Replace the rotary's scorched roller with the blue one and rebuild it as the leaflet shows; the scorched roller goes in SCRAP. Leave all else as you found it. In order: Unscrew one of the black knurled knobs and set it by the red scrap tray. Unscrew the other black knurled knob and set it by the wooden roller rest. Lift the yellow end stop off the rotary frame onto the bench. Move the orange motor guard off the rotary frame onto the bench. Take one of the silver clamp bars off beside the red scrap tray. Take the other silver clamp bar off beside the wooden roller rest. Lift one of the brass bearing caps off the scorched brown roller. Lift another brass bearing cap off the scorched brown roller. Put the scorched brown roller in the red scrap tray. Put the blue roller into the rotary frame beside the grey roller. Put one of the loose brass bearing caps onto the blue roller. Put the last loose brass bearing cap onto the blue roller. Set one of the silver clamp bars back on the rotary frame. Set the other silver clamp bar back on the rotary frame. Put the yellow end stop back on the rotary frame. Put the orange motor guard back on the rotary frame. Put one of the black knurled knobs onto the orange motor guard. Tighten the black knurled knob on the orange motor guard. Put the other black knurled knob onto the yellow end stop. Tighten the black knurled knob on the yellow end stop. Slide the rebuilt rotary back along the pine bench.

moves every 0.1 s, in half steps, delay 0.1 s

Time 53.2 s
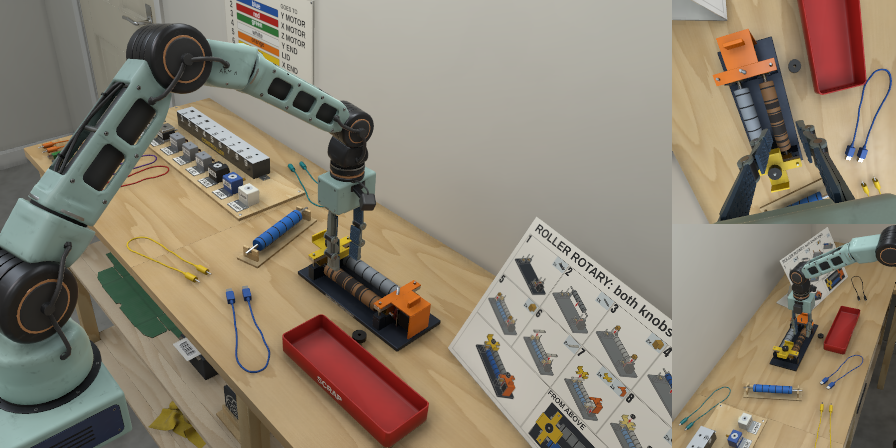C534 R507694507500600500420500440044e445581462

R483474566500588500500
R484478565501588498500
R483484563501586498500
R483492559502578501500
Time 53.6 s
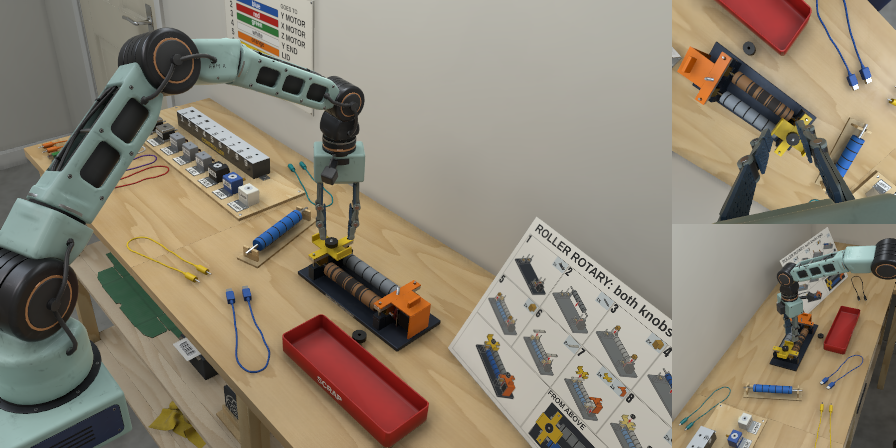C534 R503688521500600500400500502044e439586470

R489510541502558501500
R495524521501536498500
R499524509501518498500
R499518502
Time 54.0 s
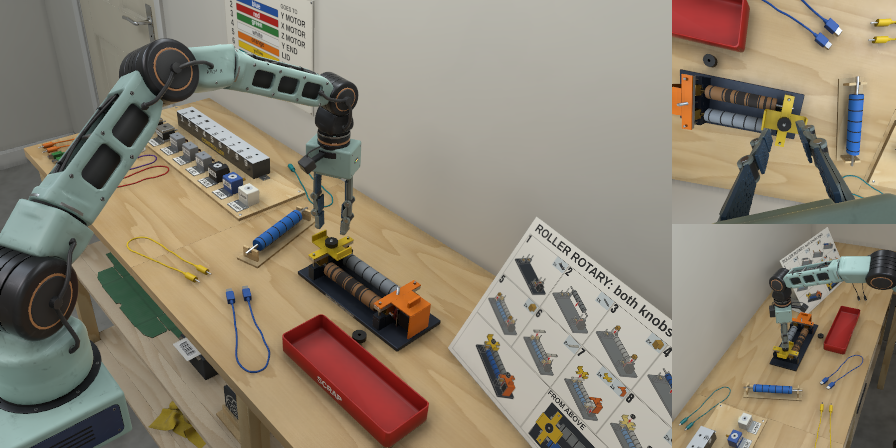C534 R501691529500600500408500539044e437592476

hold
hold
hold
hold
hold
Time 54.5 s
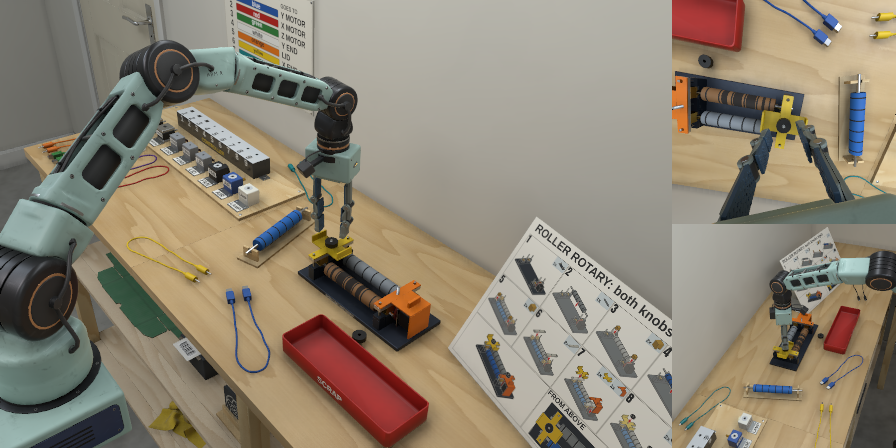C534 R501692529500600500408500540044e437593476

R500502500500506500500
R500506500500512500500
R500510500500520500500
R500512500500526500500
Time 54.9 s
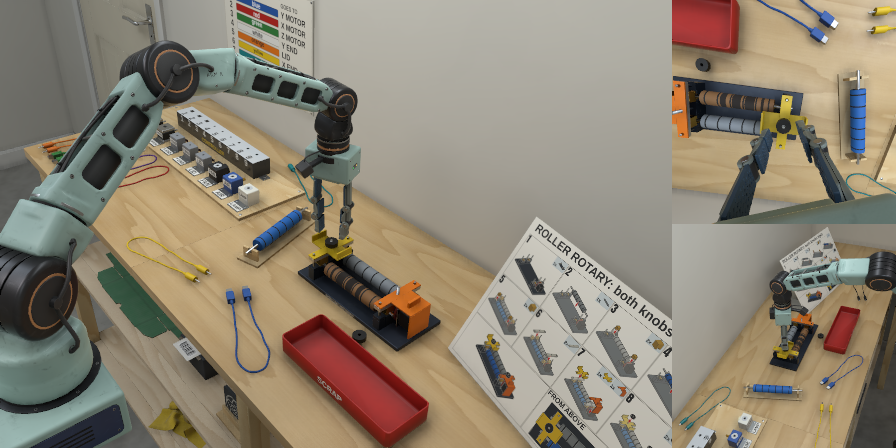C534 R501693529500600501410499544044e437593477

R500514500500526500500
R500516500500524500500
R500520500500518500500
R500524500500510500500
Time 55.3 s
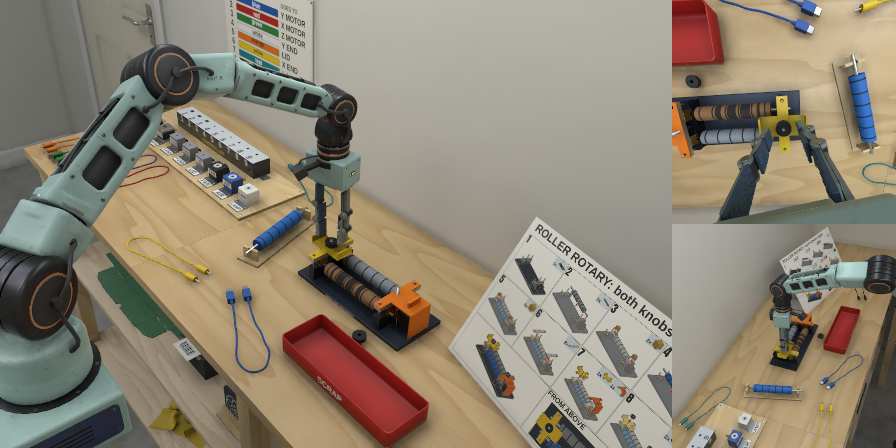C534 R501697529500600501421499562044e436595478

R501522498500504500500
R500516500
R500506500
hold
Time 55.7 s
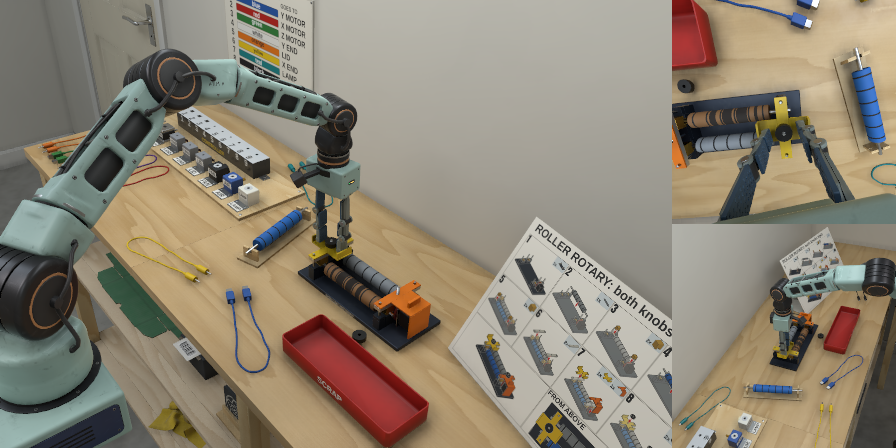C534 R501701529500600500423499564044e437598479

R500500500
hold
R500500500500500500460
R500500500500500500460
R500500500500500500460
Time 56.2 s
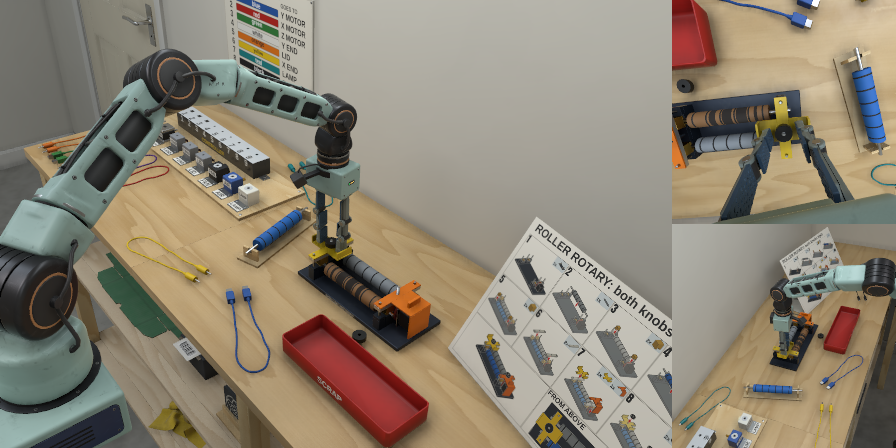C534 R501701529500600501423499564036e437598479

hold
hold
hold
hold
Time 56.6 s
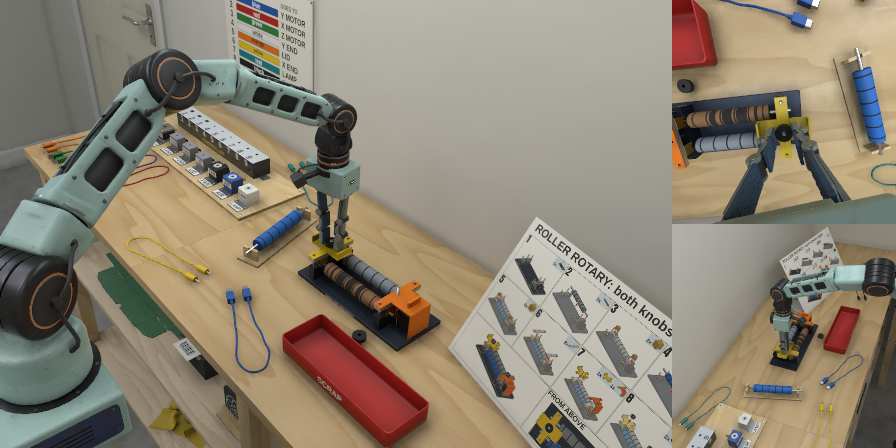C534 R501701529500600500423499564026e437598479

hold
R500500500500454500500
R500500500500408500500
R500500500500390500500
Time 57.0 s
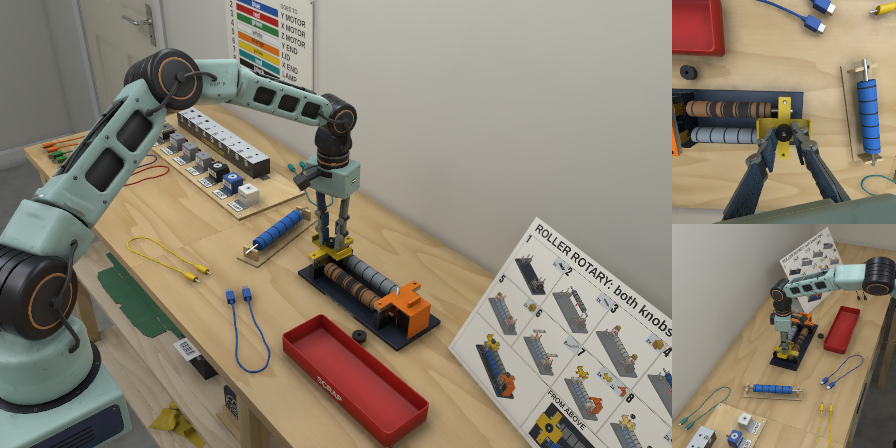C534 R501701529500600500415500553026e437597478

R500500500500390500500
R501500498500390500500
R501500498500390500500
R501500498500390500500
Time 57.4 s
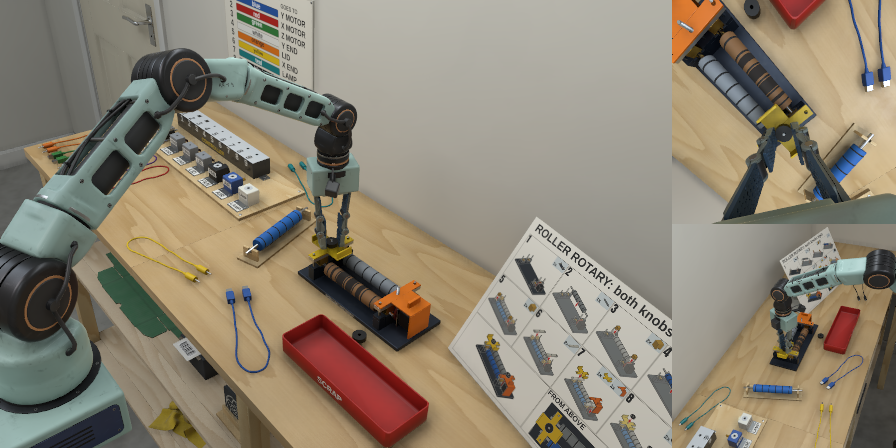C534 R501701529500600501407500463026e442595475

R501500498500390500500
R501502498500390500500
R501502498500388500500
R501502498499388502500
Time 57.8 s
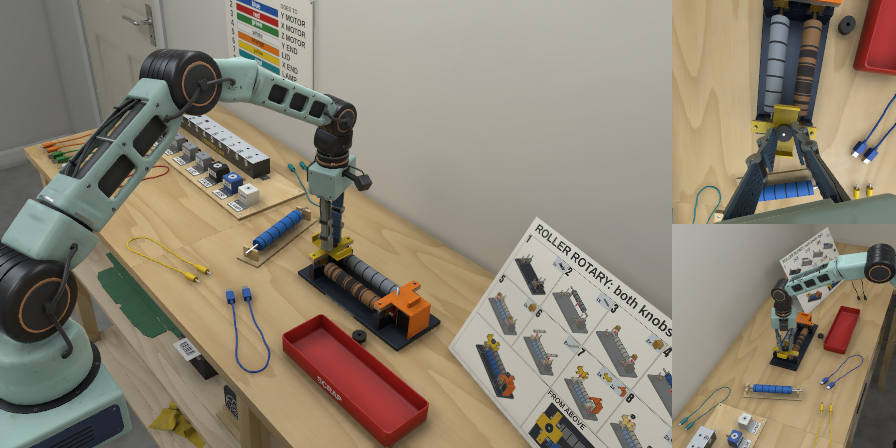C534 R501700529500600501465501406026e446593471

R503502499499390502500
R503502499500390500500
R503502499500390500500
R503502499500390500500
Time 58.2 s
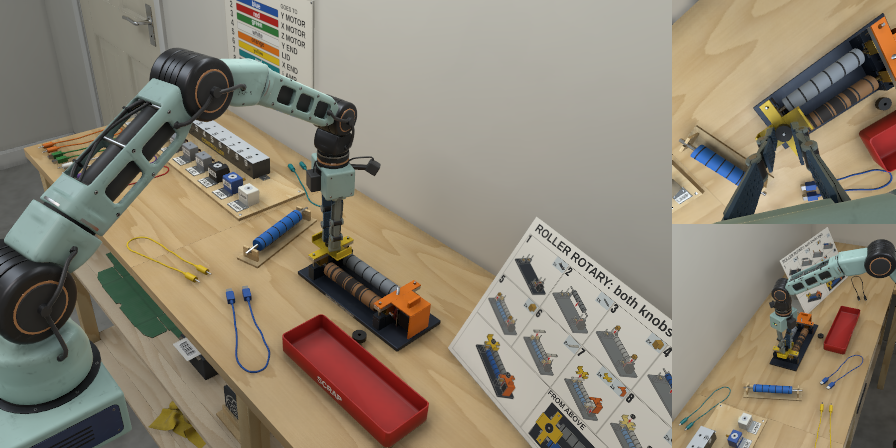C534 R501700529500600501546501411026e451592467

R503502499500388500500
R503502499500388500500
R503502499500390500500
R502502501500390500500
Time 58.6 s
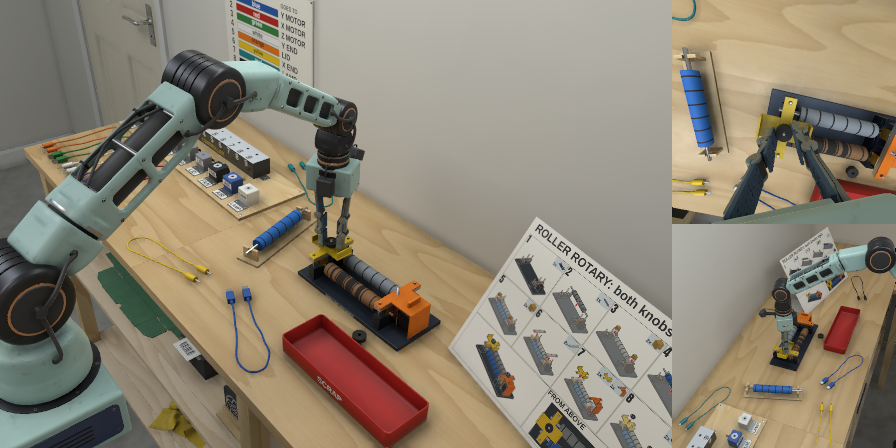C534 R501700529499600501594501465026e456593463

R502502501500390500500
R502502501500390500500
R502504501500390500500
R502504501500390500500
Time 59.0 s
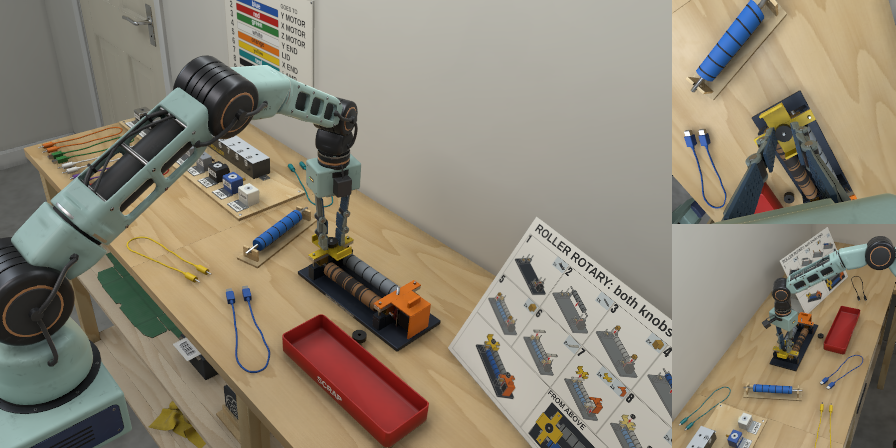C534 R501700529499600500589501546026e460594460

R500504500502390501500
R500504500502390501500
R500504500500390500500
R500504500500390500500
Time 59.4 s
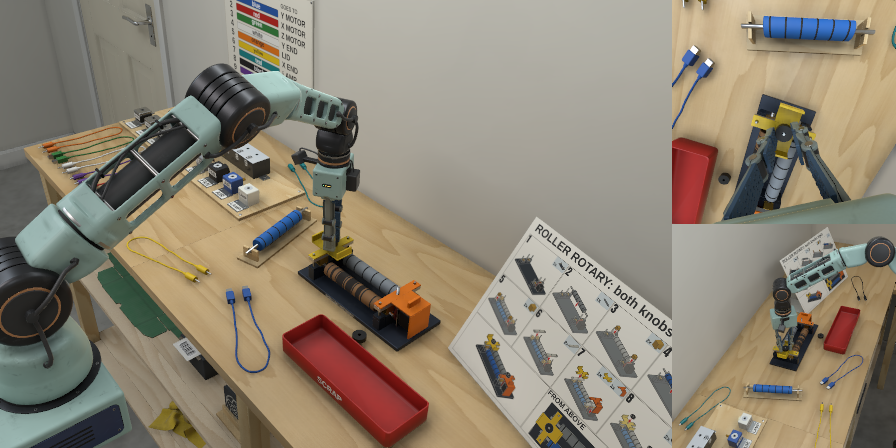C534 R501700529499600500515500599026e465596456

R500504500502390501500
R498504499502388501500
R498504499500394500500
R498504499500410500500
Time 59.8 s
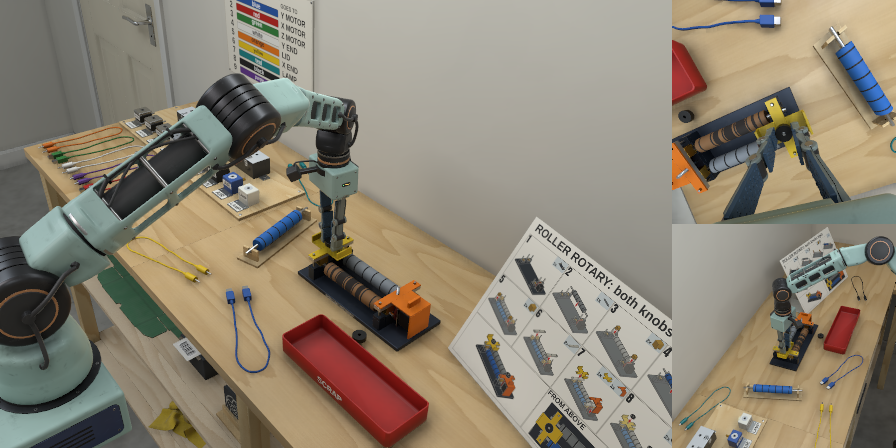C534 R501700529500600500437500578026e469598453

R498504499502432501511
R499504497499462502500
R499504497499486502500
R499502502
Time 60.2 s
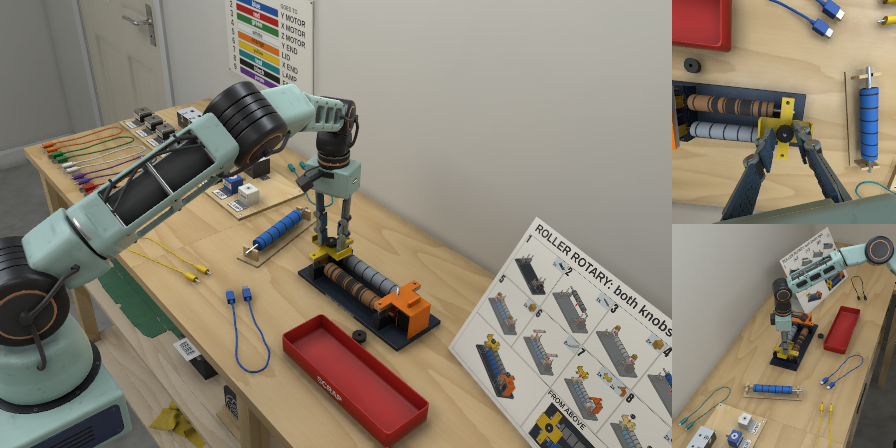C534 R501700528500600500411500546032e471600452

hold
hold
hold
R500500500500548500500
R500500500500594500500
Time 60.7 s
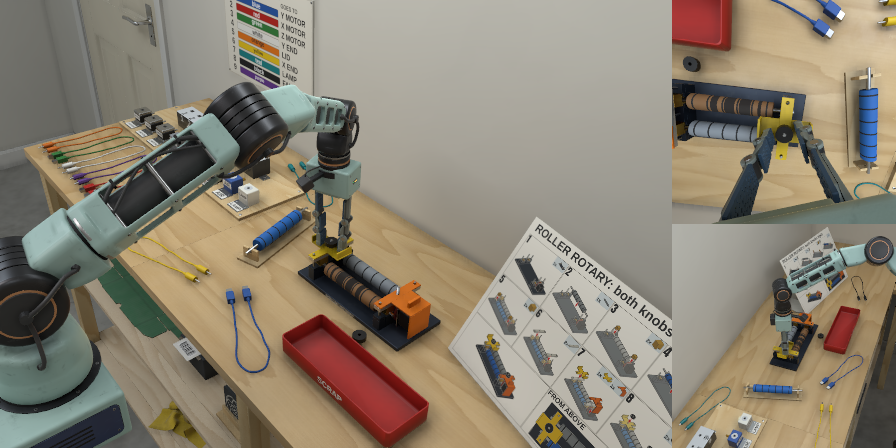C534 R501700529499600500411499545037e471601452

R499498502500608500500
R500498500498608499500
R500500500498610499500
R502500501500610500500
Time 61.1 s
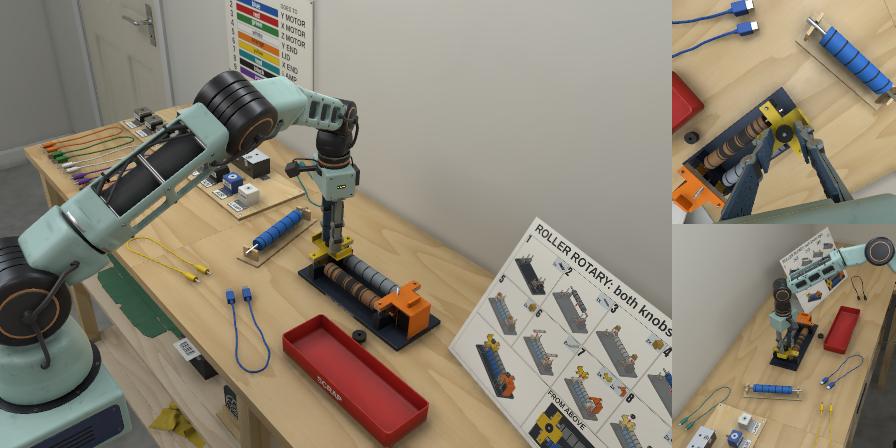C534 R501700529499600500466499594037e468598454

R502500501500610500500
R500500500500610500500
R500498500500610500500
R500498500498610499500
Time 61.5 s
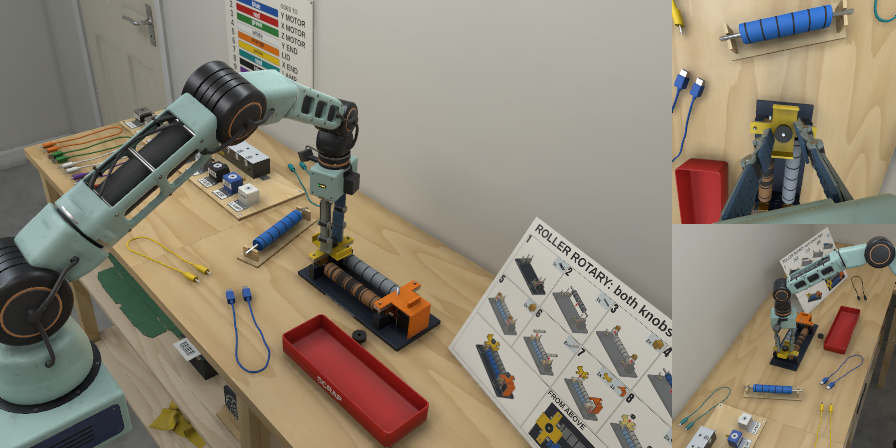C534 R501701529499600501556500583037e463595458

R500500500498610499500
R500500500500612500500
R501500498500612500500
R500500500500610500500
